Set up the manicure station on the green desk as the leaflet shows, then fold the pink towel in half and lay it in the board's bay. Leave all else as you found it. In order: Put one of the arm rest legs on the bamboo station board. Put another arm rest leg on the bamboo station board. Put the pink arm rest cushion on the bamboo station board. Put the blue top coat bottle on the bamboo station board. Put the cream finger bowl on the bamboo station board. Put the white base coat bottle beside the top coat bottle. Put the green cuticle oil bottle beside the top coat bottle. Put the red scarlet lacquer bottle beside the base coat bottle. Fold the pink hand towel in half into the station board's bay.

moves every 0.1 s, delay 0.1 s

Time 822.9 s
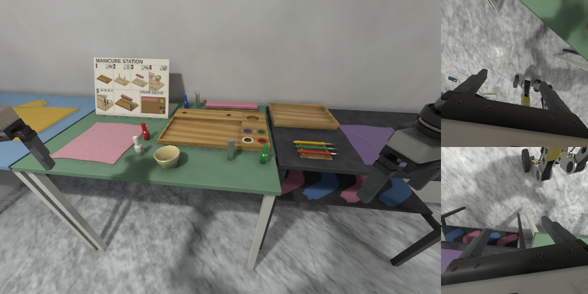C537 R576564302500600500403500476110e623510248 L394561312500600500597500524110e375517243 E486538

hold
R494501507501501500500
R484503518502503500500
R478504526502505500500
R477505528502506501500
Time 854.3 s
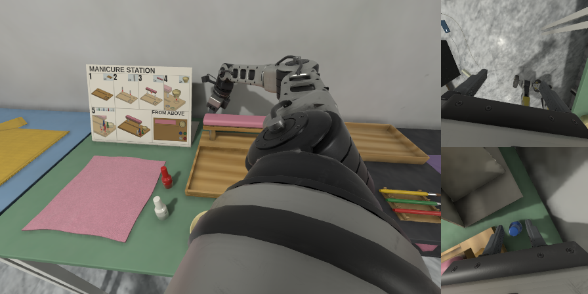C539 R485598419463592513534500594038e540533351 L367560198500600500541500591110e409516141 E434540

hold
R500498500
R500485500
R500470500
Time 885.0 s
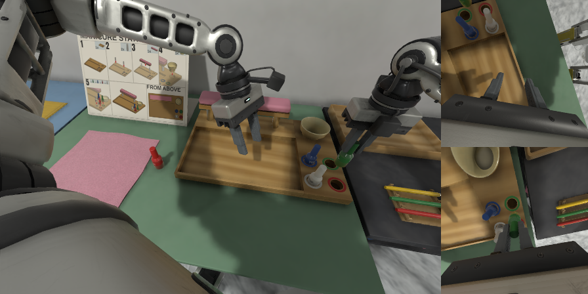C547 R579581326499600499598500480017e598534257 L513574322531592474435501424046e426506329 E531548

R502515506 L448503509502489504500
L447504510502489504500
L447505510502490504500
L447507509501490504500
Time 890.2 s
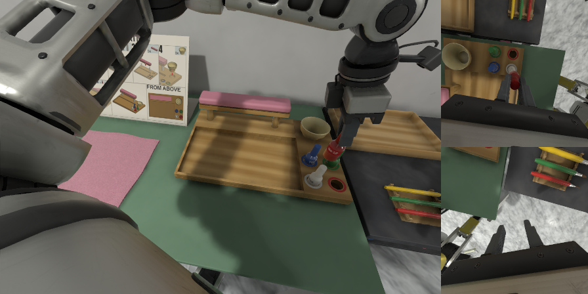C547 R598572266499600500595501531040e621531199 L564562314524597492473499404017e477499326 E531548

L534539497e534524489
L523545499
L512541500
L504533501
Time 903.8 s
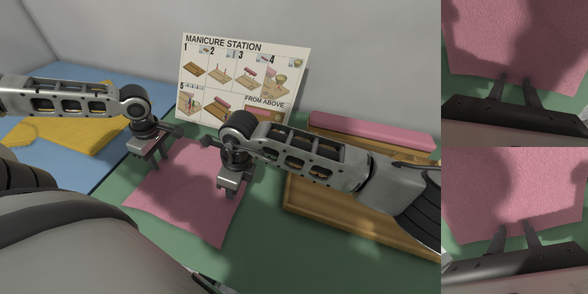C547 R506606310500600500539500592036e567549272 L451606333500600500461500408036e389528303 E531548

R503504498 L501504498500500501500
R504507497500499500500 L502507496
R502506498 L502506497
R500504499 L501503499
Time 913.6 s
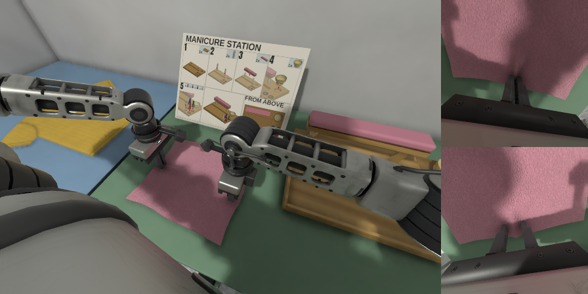C547 R507608309500600500539500592029e568550271 L452608332499600500462500408004e391527305 E531548

hold
R500505500499500500496
hold
R500504500
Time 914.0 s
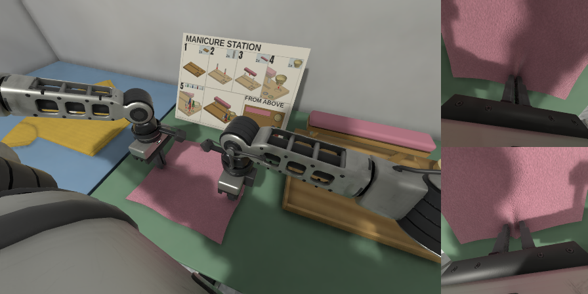C547 R507608309500600500539500592022e568550271 L452608332499600500462500408004e391527305 E531548

hold
R500504500500500500495
hold
R500505500500500500496
hold
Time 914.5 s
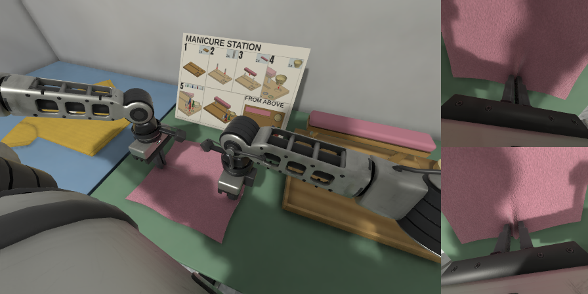C547 R507608309500600500539500592017e568550271 L452608332499600500462500408004e391527305 E531548

hold
hold
R500504500500500501495
hold
R500505500499500500497
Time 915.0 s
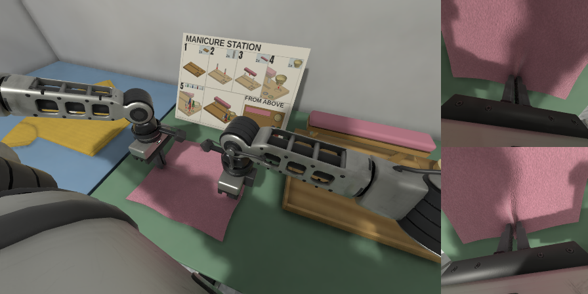C547 R507608309500600501538500592010e568550271 L452608332499600500462500408004e391527305 E531548

hold
R500504500500500500497
hold
hold
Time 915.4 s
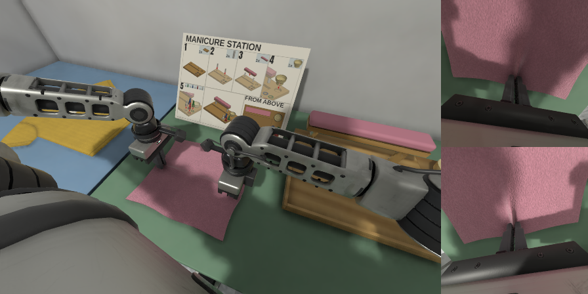C547 R506608309500600501538500592004e568550271 L452608332499600500462500408004e391527305 E531548

hold
R500505500
R500505500499501500505
hold
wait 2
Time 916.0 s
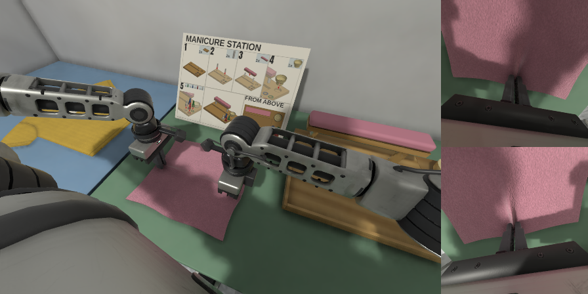C547 R506608309500600500539500592005e568550271 L452608332499600500462500408004e391527305 E531548

hold
R500493500 L499491501500501499500
R500481500 L499479501
R500467500 L500466501
R501458500 L500458500500501500500
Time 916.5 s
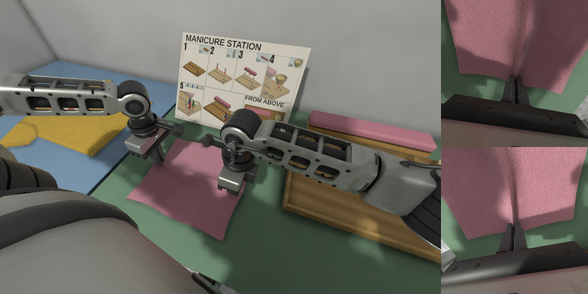C547 R507602308500600500539500592005e569548271 L451602332500600500461500408004e389528302 E531548

R501454500 L500455500
R501453500 L501454500
R509457500 L509457500
R519463500e516472498 L518463500
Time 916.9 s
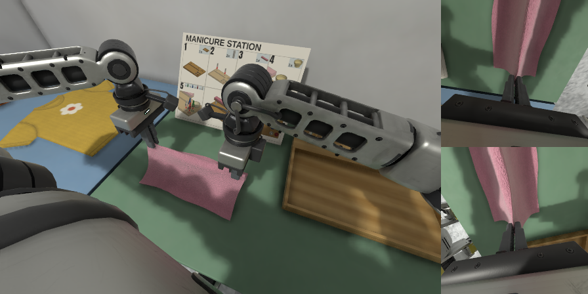C547 R507583308500600500539500592005e570538274 L452582332501600500460501408004e387528299 E531548

R531471501e526475492 L530470501
R539477501500499500500e532477487 L540477501499499500500
R545483502e534480484 L545483501
R546487502e532486481 L546487501
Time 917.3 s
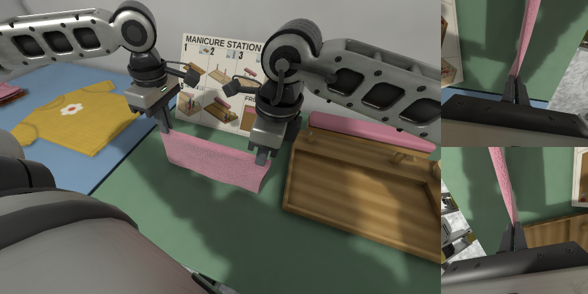C547 R521571309500600500538500592005e580528271 L466570332500600500461500408004e395520310 E531548

R547489501 L546488501
R547490501 L547490500
R548492502 L547492500
R548493502 L547494501500499500500
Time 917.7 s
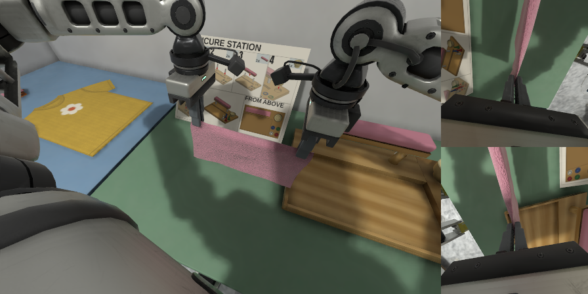C547 R545566310500600500538500592005e596523260 L489565333500600499461499408004e417509325 E531548

R548494502500499499500 L547495501
R548495501 L548495500
R548496501 L548496501e546491509
R548497502 L547497501500499499500e546491505
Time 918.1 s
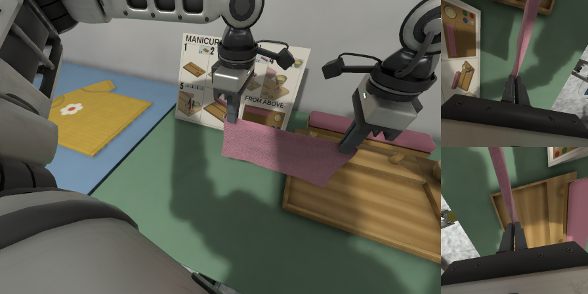C547 R563563310500600500538500593005e602523253 L507563333500600499462499408004e433505330 E531548

R548498502 L547498501
R548499502500499500500 L547499501
R548500501 L548500501
R548501501 L548501501
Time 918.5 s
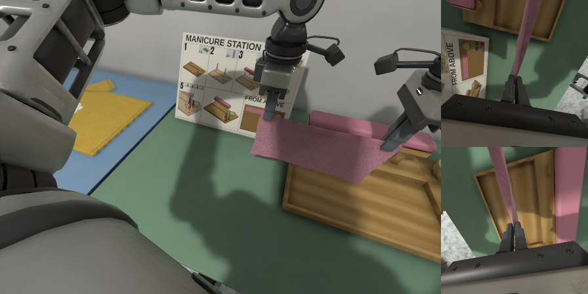C547 R584562311500600500537500593005e608522246 L528562333500600499463499407004e453502332 E531548

R548503502 L547502501e547502492
R548504502 L547504501501499499500e547504489
R548506501500499499500 L547507502e547508486
R547509501 L546509502e547512483
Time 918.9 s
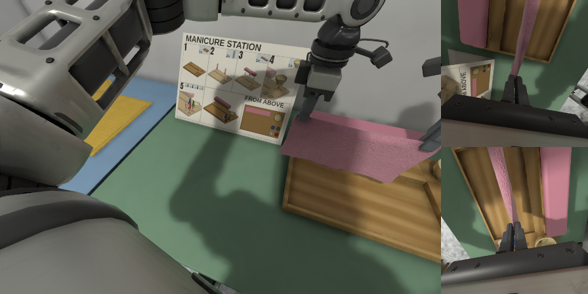C547 R605564312500600500537500593005e611522242 L549563334500600499463499407004e474504329 E531548

R542512502 L542511502e544514481
R536514501 L535514501e538514481
R524515501 L524517501
R514515501 L514516502
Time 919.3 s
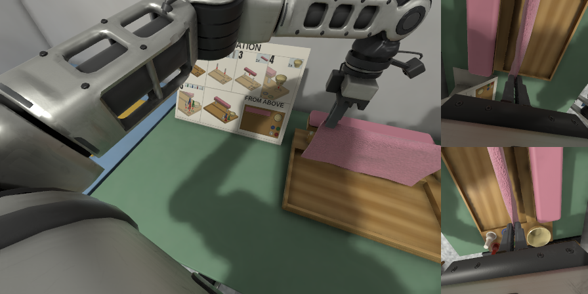C547 R622569312500600500536500593005e611524242 L566568334500600499463499407004e493510321 E531548

R506510501 L505510502
hold
L499500501500499500500
hold
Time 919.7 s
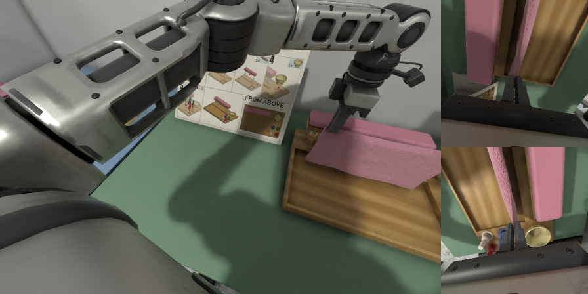C547 R624573313500600500536500593005e611525242 L568572334501600500463500407004e497513318 E531548

hold
hold
hold
hold
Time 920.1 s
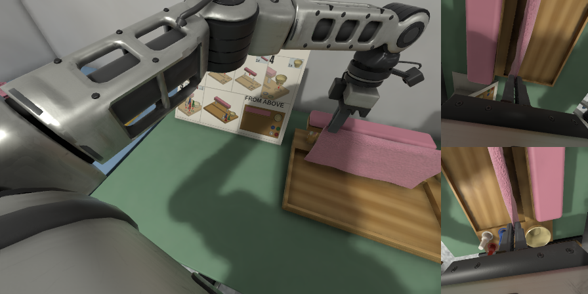C547 R624572312500600500536500593005e611525242 L568572334501600500464500407004e497513318 E531548

hold
hold
hold
hold
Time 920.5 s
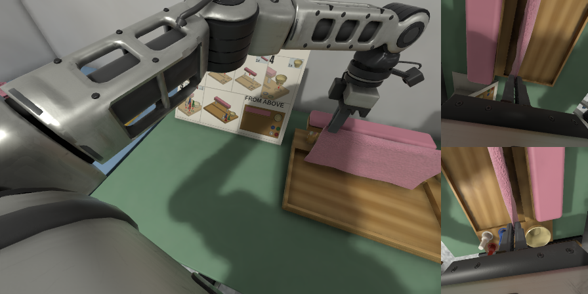C547 R624572312500600500536500593005e611525242 L568572334501600500464500407004e497513318 E531548

hold
hold
hold
hold
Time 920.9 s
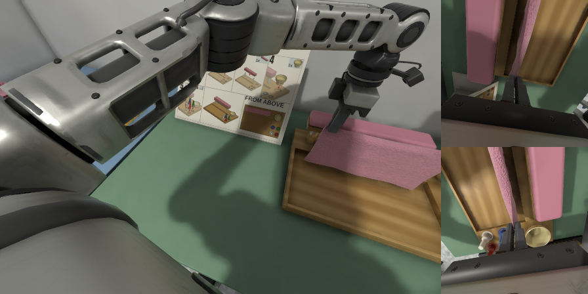C547 R624572312500600500536500593005e611525242 L568572334501600500464500407004e497513318 E531548

hold
hold
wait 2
R499510498 L499510497500500501500
R498519495 L498521494
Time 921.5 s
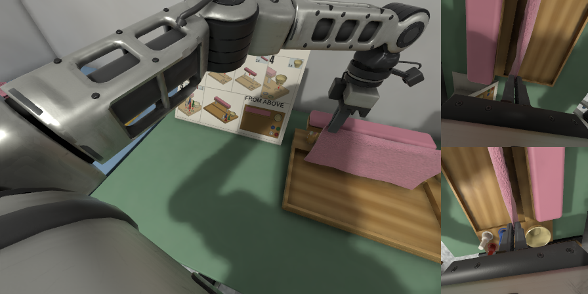C547 R624572312500600500536500593005e611525242 L568572334501600500464500407004e497513318 E531548

R496524491503500500500 L497526491503500500500
R495524487505500499500 L496524488506500498500
R494522484508500497500 L494521483508500497500
R494520482510499496500 L493520481509500496500
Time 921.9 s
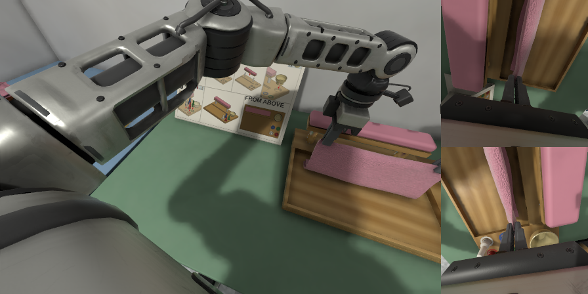C547 R622583308502600505536495593005e616532231 L567583330502600506464506407004e494516321 E531548

R493518481511499496500 L493518481510500496500e493491503
R492517480511500497500 L492517480511500496500
R492517480511500497500 L492518480511500496500
R492518480511500496500 L492518481510500496500
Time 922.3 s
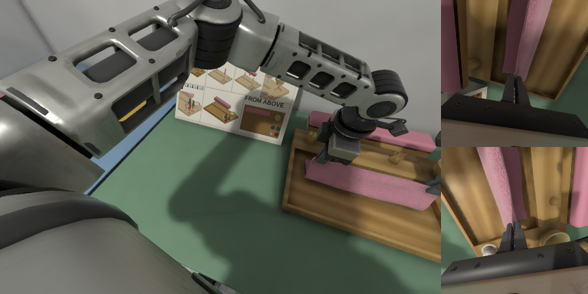C547 R620590301507598519535479592004e619535218 L564590322507598519465520409004e492513322 E531548

R492518480510500496500 L493517480510500496500
R493518480510500496500 L493517480510500496500
R493517480510500496500 L492517480510500496500
R492516480510500497500 L492516480510500496500e516499487
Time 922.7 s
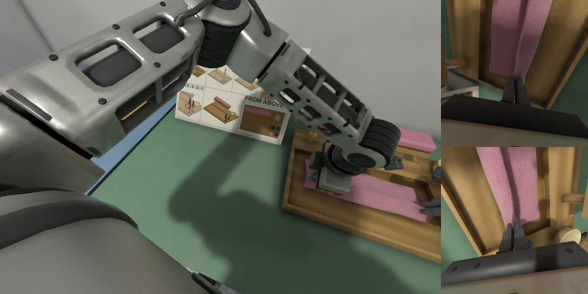C547 R616598292513593534533463587004e620537202 L560598314513593534466536413004e495512320 E531548

R492514480509500497500 L492513480510500497500e517502486
R493511482508500497516 L493510483509500497516e512508491
R496506490505500498500 L496506490
L498504497
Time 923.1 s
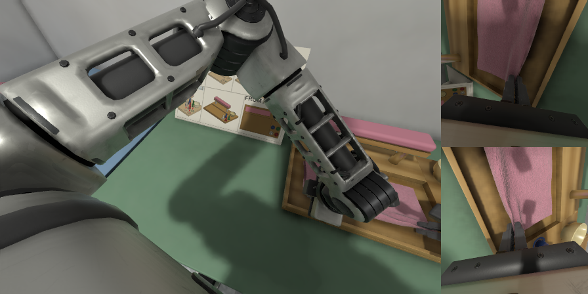C547 R613603284518587547531450581005e619537190 L557603305518586547468550420009e501514315 E531548

R500501500 L500501500500499500500
R500500499 L500499499
R497492494 L498492494
R495481488498500501500 L495481488498500501500
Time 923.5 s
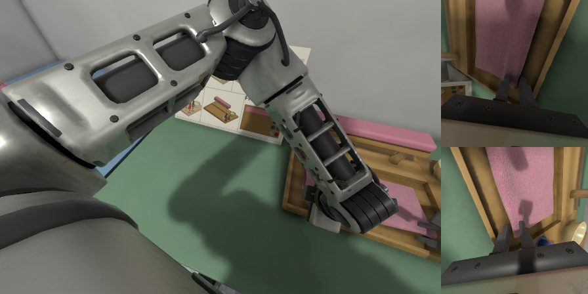C547 R613604283518586548530449580020e619537188 L557604304518586548469551420020e502514315 E531548

R496471487493500503500 L495472487493500503500
R497467490488500504540 L496467490488500505540
R497468494485500505540 L497467494485500506540
R498469497485500506540 L499469496485500506540
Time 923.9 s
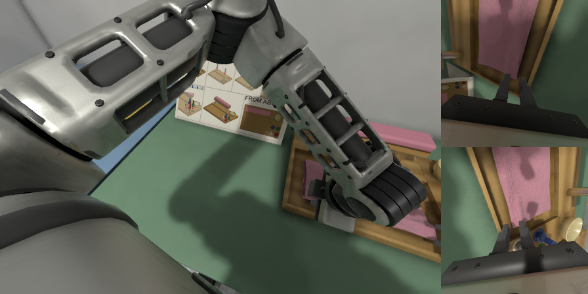C547 R611593278515591540532458585025e619533186 L555593299515591539467542415025e497508317 E531548

R499468498485500507524 L499469497485500506524
R498465497484500506500 L499466496485500506500
R497463495485500506500e504487525 L498463494485500505500e488491505
R497462493486500506500 L497463493486500505500e491490502
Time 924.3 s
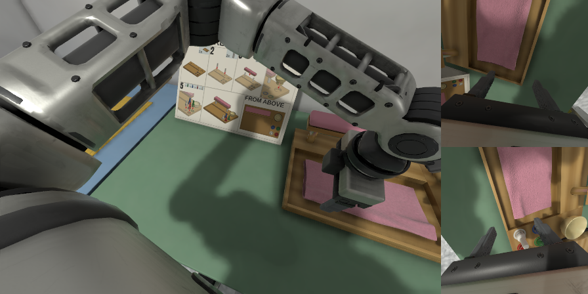C547 R610579276507598518535481592080e620530195 L554579297506598518465519408080e490505321 E531548

R497467492488500504500 L497468493489500504500
R497476494492499503500 L498476494492500503500
R499487497496500501500 L499487497496500502500
hold
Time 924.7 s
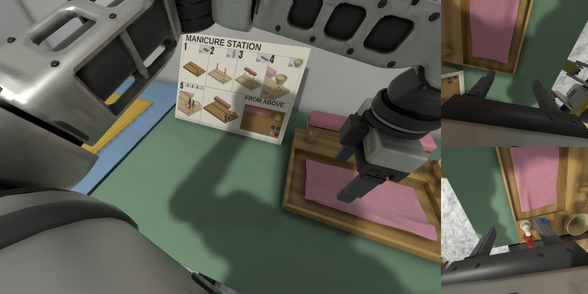C547 R609564273500600501535499594080e621525203 L553564294500600500464500407080e487502322 E531548

hold
hold
hold
hold
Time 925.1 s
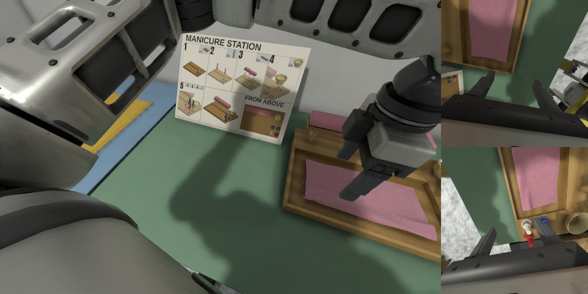C547 R609564273500600500536500593080e621525203 L553564294500600500464500407080e487502322 E531548

hold
hold
hold
hold
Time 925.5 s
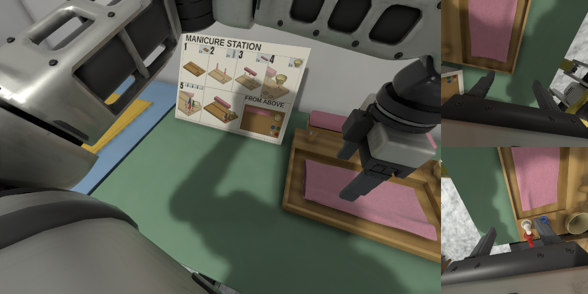C547 R609564273500600500536500593080e621525203 L553564294500600500464500407080e487502322 E531548

done
